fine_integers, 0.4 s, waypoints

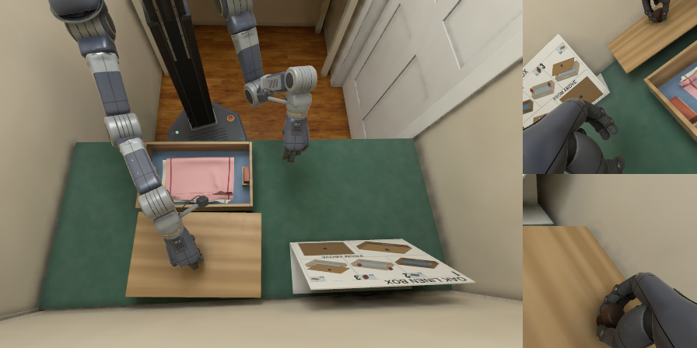R 757 -124 919, 7 0 -100, 99 9 7, 14, tips 15 31 124, 24 60 125, 6 60 125, -10 41 57, -22 42 51. L 540 247 983, -1 0 -100, -96 29 1, 30, tips 15 -24 124, 24 -69 126, 6 -69 125, -10 -40 66, -21 -39 59. Base. Camera 831 24 1735, -30 15 -94, 32 95 5
75687,-12389,91892,20840,22793,803,1403,1537,3097,12432,2425,5983,12542,576,6017,12539,-1021,4148,5664,-2164,4159,5114,53984,24671,98261,18690,-25186,-49,3032,1502,-2403,12442,2372,-6928,12579,623,-6942,12547,-962,-4008,6591,-2146,-3908,5946,0,0,0

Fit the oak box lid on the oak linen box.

75613,-12378,93302,20843,22808,789,0,1642,4711,11931,2235,5091,12231,574,5222,12240,-1021,4348,5564,-2131,4168,5179,53935,24681,98273,18692,-25188,-42,3063,1527,-2404,12405,2356,-6963,12620,593,-6928,12524,-967,-4054,6564,-2101,-3915,5923,-6,18,-3
